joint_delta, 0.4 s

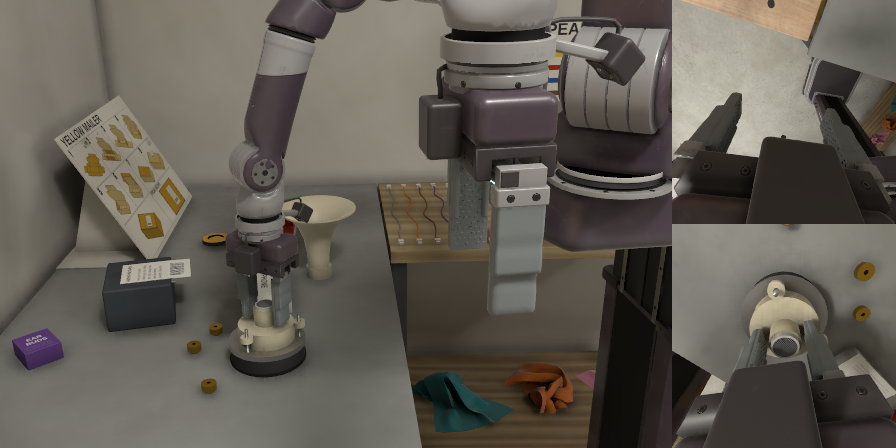R joints -19 50 29 82 0 19 -36, 448 -54 899, 1 0 -100, 83 -56 1, 46. L joints 51 -1 31 95 0 55 -51, 277 461 1195, -1 0 -100, 0 -100 0, 94. Torso joints 844. Base. Camera 416 905 1399, -7 -93 -36, -100 9 -3

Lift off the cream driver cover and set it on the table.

R500505500496499499506479
